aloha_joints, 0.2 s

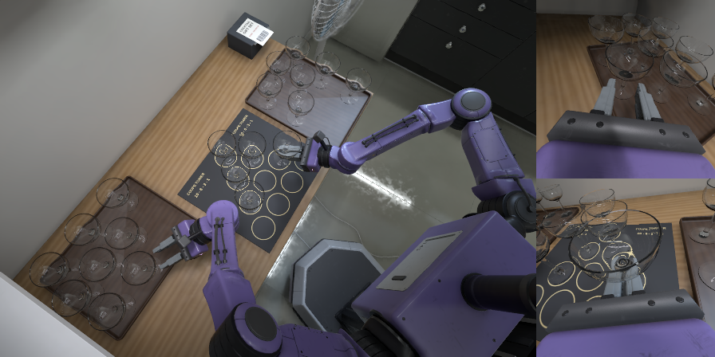R joints 91 37 71 112 1 45 75, 579 11 60, 74 52 -42, 58 -82 0, 9. L joints 131 31 16 101 37 101 107, 539 477 81, 17 89 -42, 98 -18 0, 36. Torso joints 699. Base. Camera 353 324 910, 21 -24 -95, -63 -77 6
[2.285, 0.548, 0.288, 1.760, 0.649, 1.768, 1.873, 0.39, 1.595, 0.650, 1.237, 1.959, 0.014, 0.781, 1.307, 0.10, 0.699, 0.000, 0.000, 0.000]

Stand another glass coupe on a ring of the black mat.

[2.186, 0.611, 0.268, 1.671, 0.593, 1.675, 1.915, 0.39, 1.549, 0.616, 1.241, 1.908, -0.031, 0.771, 1.330, 0.00, 0.699, 0.000, 0.000, 0.000]
